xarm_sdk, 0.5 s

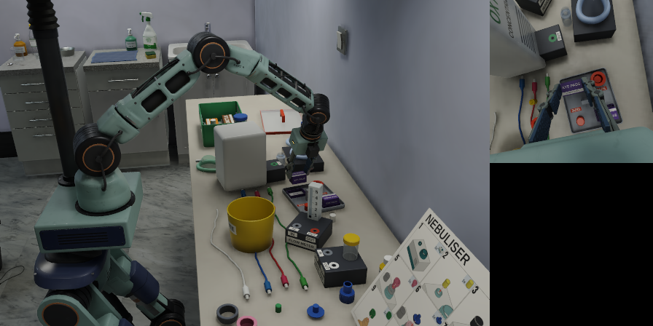R 582 270 97, -9 45 -89, 97 22 1, 48. Base. Camera 321 -1101 793, 6 90 -43, 100 -8 -2
arm.set_servo_cartesian([582.0, 270.0, 96.6, 179.2, -27.2, 103.2])
arm.set_gripper_position(298)
base.move(0.0, 0.0, 0.0)

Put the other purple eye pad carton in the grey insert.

arm.set_servo_cartesian([579.7, 274.3, 89.9, 178.9, -27.3, 104.0])
arm.set_gripper_position(288)
base.move(0.0, -0.1, 0.0)
